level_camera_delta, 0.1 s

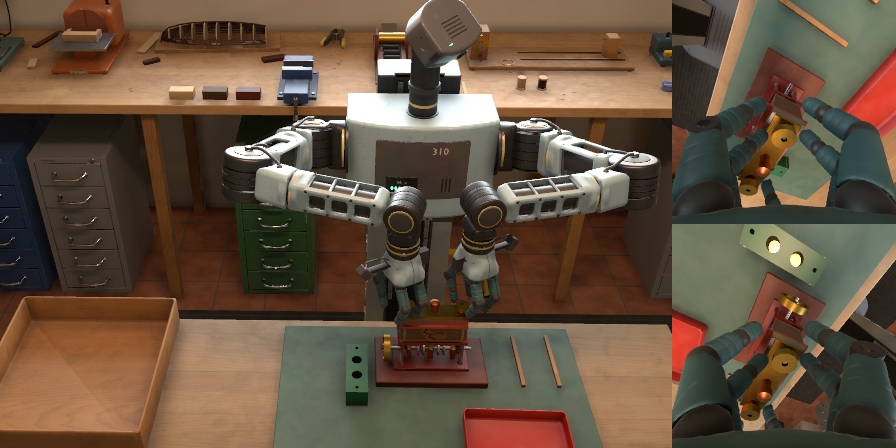R 119 991 1102, 0 100 0, -45 0 89, 38, tips 19 -27 131, 19 27 131, -19 24 131, -19 -24 131. L 255 990 1117, 0 100 0, 45 0 -89, 32, tips 19 25 131, 19 -24 131, -19 -24 131, -19 24 131. Base. Camera 2026, 0 59 81, 100 0 0

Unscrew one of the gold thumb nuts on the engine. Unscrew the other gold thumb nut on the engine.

R498499512500572500497t500502500i500499500m500499499r500501499 L502499489500573500501t500500500i500499501m500501500r500500500 B500500500
